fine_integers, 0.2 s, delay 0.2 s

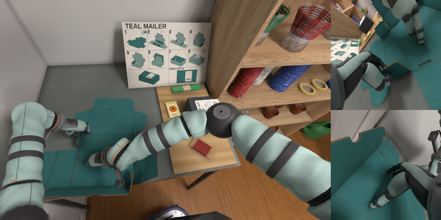R 457 153 11, 10 -4 -99, 51 86 1, 62, tips 13 -13 102, 13 87 104, 5 37 62. L 594 191 35, 9 6 -99, 9 99 7, 0, tips 15 -27 91, 17 -40 90, 5 -38 58. Base. Camera 230 78 654, 47 -32 -82, -43 -90 11
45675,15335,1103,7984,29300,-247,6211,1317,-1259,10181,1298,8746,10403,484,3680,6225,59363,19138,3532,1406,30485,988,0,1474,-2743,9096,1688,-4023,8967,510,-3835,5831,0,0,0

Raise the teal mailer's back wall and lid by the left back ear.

45660,15231,100,8022,29292,-244,4707,1687,-323,10383,1379,7447,10727,482,3680,6234,58226,19742,4368,1390,29906,921,23,1674,-4520,8027,1864,-2862,8089,511,-3852,5527,0,-6,-2
